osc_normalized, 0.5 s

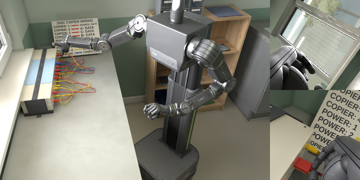R 332 -814 881, 25 -17 -95, -50 -86 2, 0, tips 13 31 91, 16 44 93, 6 38 53, -9 36 47, -19 35 43. L 336 105 935, 83 -27 -49, -37 40 -84, 13, tips 14 -21 90, 14 -57 92, 5 -36 62, -8 -34 56, -18 -33 50. Base. Camera 958 723 1783, -52 -59 -62, -75 66 1

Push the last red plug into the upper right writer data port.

[-0.025, 0.018, 0.031, 0.000, 0.000, 0.000, 0.64, -0.011, -0.130, 0.045, -0.028, 0.150, 0.050, -0.001, -0.003, 0.038, 0.001, -0.007, 0.047, 0.000, -0.002, 0.020, 0.008, -0.002, -0.003, 0.000, 0.000, 0.000, 0.68, 0.000, 0.000, 0.000, 0.000, 0.000, 0.000, 0.000, 0.000, 0.000, 0.000, 0.000, 0.000, 0.000, 0.000, 0.000, 0.001, 0.000, 0.002]
